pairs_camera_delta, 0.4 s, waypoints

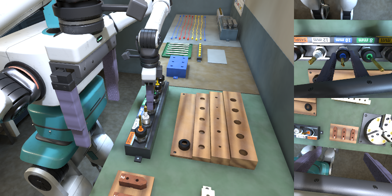R -92 32 403, 2 82 57, -25 56 -79, 128. L 13 20 817, 2 83 56, 7 -56 82, 41. Base. Camera 581, -2 -82 -57

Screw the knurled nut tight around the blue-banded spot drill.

R: position x=+0 y=-1 z=+0 | L: position x=+0 y=+0 z=+0 rotation rx=+1.4 ry=+40.7 rz=+27.7 grip=-10
